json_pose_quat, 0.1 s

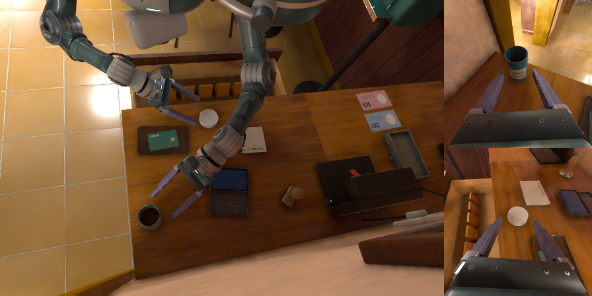R 230 162 949, -10 81 -57, 99 13 0, 70. L 523 159 967, 68 -48 -55, -57 -82 0, 64. Camera 630 211 1667, -39 7 -92, -21 96 17
{"right": {"position": [0.230, 0.162, 0.949], "rotation": [0.347, -0.586, -0.665, -0.306], "gripper": 0.070}, "left": {"position": [0.523, 0.159, 0.967], "rotation": [0.143, 0.841, -0.265, 0.451], "gripper": 0.064}}

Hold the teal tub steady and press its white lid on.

{"right": {"position": [0.227, 0.186, 0.932], "rotation": [0.347, -0.586, -0.665, -0.307]}, "left": {"position": [0.542, 0.145, 0.952], "rotation": [0.143, 0.841, -0.264, 0.451]}}
